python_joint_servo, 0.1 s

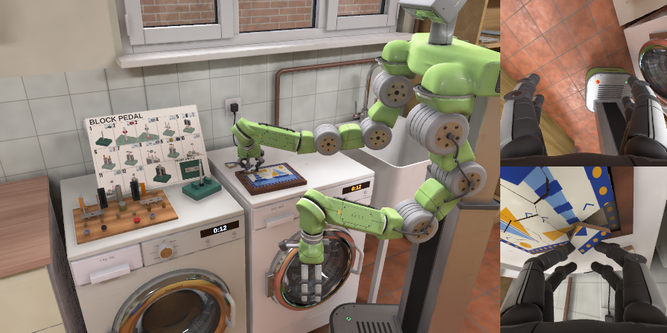R joints 0 13 55 34 93 132 122, 576 -351 906, -8 -60 -80, 100 -3 -8, 26, tips 18 -19 147, 18 23 146, -18 19 146, -18 -19 146. L joints 11 -34 57 88 57 -144 136, 380 257 811, 0 0 -100, 0 -100 0, 126, tips 18 74 147, 18 -74 147, -18 -74 147, -18 74 147. Torso joints 680. Base. Camera 496 1141 1603, 5 -90 -43, -100 -5 -1
right.servo_j([0.005, 0.234, 0.962, 0.600, 1.629, 2.302, 2.130])
right.gripper.move(0.026)
right.move_thumb(0.018, -0.019, 0.147)
right.move_index(0.018, 0.023, 0.146)
right.move_middle(-0.018, 0.019, 0.146)
right.move_ring(-0.018, -0.019, 0.146)
left.servo_j([0.197, -0.591, 1.002, 1.528, 0.997, -2.518, 2.371])
left.gripper.move(0.126)
left.move_thumb(0.018, 0.074, 0.147)
left.move_index(0.018, -0.074, 0.147)
left.move_middle(-0.018, -0.074, 0.147)
left.move_ring(-0.018, 0.074, 0.147)
torso.move(0.680)
base.move(0.000, 0.000, 0.000)

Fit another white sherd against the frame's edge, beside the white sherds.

right.servo_j([0.023, 0.306, 0.931, 0.537, 1.600, 2.378, 2.157])
right.gripper.move(0.023)
right.move_thumb(0.018, -0.018, 0.146)
right.move_index(0.019, 0.022, 0.146)
